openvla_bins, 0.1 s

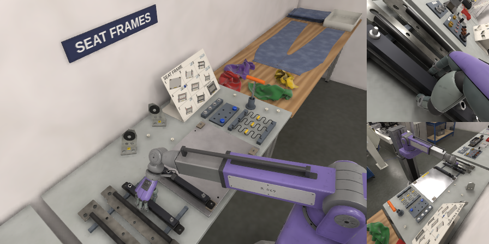R -143 355 1055, 4 74 67, -58 57 -58, 34, tips 16 25 122, 21 74 123, 4 73 123, -13 73 119, -28 74 108. Base. Camera 999, -4 -73 -68

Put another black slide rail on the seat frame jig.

128 128 128 128 128 128 52 128 128 128 128 128 128 128 128 128 129 127 127 128 128 128 128 128 128
